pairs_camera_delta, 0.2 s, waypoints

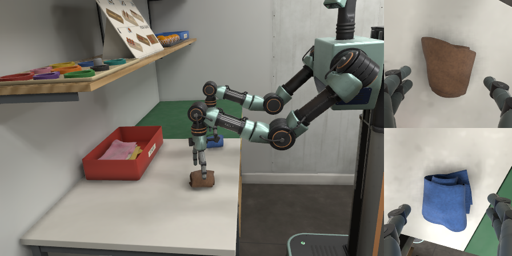R 104 26 1632, 6 95 32, -23 -30 93, 117, tips 0 -67 148, 12 68 148, -12 68 148. L 36 161 1253, 6 95 32, 16 31 -94, 110, tips 0 64 146, 12 -63 147, -12 -63 147. Base. Camera 630, -7 -94 -32

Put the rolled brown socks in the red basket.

R: position x=+4 y=+24 z=+8 rotation rx=+0.2 ry=+0.4 rz=-0.8 grip=+9 thumb thumb_x=+0 thumb_y=-6 thumb_z=-2 index index_x=+0 index_y=+3 index_z=-1 middle middle_x=+0 middle_y=+3 middle_z=-1 | L: position x=+3 y=+24 z=+7 rotation rx=+0.1 ry=+0.4 rz=-0.8 grip=+3 thumb thumb_x=+0 thumb_y=+2 thumb_z=-1 index index_x=+0 index_y=-1 index_z=-1 middle middle_x=+0 middle_y=-2 middle_z=-1 | base forward=+0 left=+0 turn_left=+0.0
